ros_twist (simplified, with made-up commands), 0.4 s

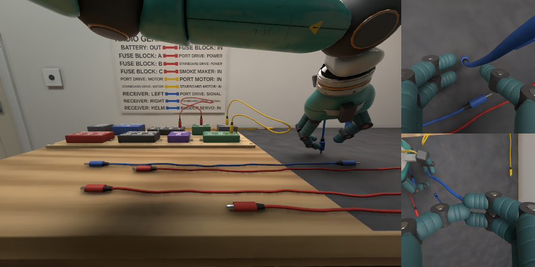R 521 -315 291, 40 14 -91, 92 -10 38, 0, tips 0 -7 130, 12 3 131, -12 3 131. L 491 -292 46, 49 -45 -74, -41 -87 26, 26, tips 0 22 146, 12 -21 147, -12 -21 147. Base. Head 0 13. Camera 191 0 125, 98 0 -22, 0 -100 0

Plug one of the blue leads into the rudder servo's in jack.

right_twist: {linear: {x: 0.000, y: 0.000, z: 0.000}, angular: {x: 0.00, y: 0.00, z: 0.00}}
right_gripper: {position: 0.000}
right_thumb: {thumb_x: 0.000, thumb_y: 0.000, thumb_z: 0.000}
right_index: {index_x: 0.000, index_y: 0.000, index_z: 0.000}
right_middle: {middle_x: 0.000, middle_y: 0.000, middle_z: 0.000}
left_twist: {linear: {x: 0.014, y: -0.011, z: -0.028}, angular: {x: 0.00, y: 0.00, z: 0.00}}
left_gripper: {position: 0.026}
left_thumb: {thumb_x: 0.000, thumb_y: 0.000, thumb_z: 0.000}
left_index: {index_x: 0.000, index_y: 0.000, index_z: 0.000}
left_middle: {middle_x: 0.000, middle_y: 0.000, middle_z: 0.000}
cmd_vel: {linear: {x: 0.000, y: 0.000}, angular: {z: 0.000}}
head: {pan: 0.00, tilt: 0.00}
